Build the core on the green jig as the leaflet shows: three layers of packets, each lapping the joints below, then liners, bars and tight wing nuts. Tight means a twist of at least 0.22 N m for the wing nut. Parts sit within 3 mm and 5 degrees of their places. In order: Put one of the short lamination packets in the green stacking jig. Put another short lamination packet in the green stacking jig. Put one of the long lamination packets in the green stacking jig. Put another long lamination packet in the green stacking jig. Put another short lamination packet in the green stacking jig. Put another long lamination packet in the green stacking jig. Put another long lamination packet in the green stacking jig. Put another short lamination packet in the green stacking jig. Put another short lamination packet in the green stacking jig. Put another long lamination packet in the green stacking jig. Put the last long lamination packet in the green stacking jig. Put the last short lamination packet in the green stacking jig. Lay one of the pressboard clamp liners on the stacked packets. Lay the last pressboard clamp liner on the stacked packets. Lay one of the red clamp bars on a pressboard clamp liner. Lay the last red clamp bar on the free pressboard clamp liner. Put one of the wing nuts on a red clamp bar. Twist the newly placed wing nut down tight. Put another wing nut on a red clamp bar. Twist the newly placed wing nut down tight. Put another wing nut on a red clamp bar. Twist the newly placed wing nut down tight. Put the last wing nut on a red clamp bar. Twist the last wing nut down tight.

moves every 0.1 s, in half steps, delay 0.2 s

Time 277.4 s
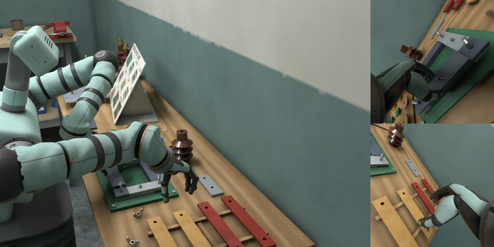C524 R494641452500600501579500561053t512506605i518572605m504572606e422588387 L440667525496599514407502463034t511483604i518437605m503436605e430592576

L496498501t502480495i500513497m501507498
Lt501493499i500505499m500503499
Lt500501500i500499500m500499500
Lt500501500i500499500
Lt500502500i500498500m500498500
Lt500502500i500498500m500498500
Lt500507500i500495500m500494500
Lt501506500i500495500
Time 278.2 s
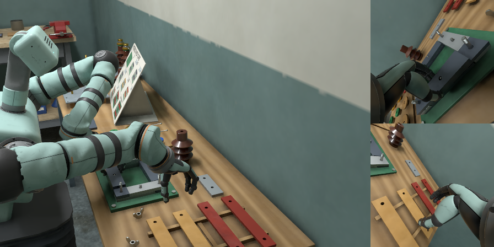C524 R494641452500600501579500561053t512506605i518572605m504572606e422588387 L440667525496599514407502463038t512485604i518434605m504434605e430592576

Lt501504500i500497500m500498500
Li500501500m500501500
L498494501t501503500i500498500m500499500
L499480503498494501500m500498500
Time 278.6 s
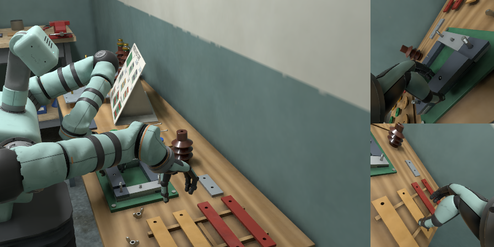C524 R494641452500600501579500561053t512506605i518572605m504572606e422588387 L439667525496599514407502463049t512491605i518430605m504429605e430592576

L497466503498488501500
L494462508499478498500
L494464515499468498500t500501500
L492468521500464500500
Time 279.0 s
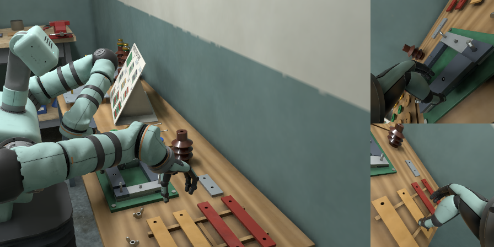C524 R494641452500600501579500561053t512506605i518572605m504572606e422588387 L439663525495599513409501459052t513493605i518428605m504428605e429590576

L488472527500464500500
L487476532497464499500
L486480534499464498500
L486486536500464500500
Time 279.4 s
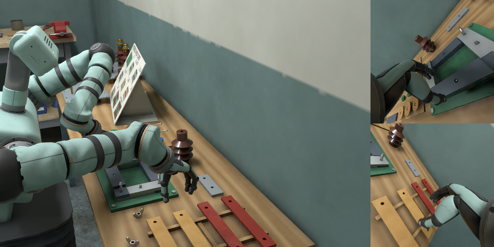C524 R494641452500600501579500561053t512506605i518572605m504572606e422588387 L438657529493599511423501436053t513494605i518428605m504428605e427585578

L485488537500464500500
L485490537499462498500
L485490537499462498500e495510529
L485492537500464500500
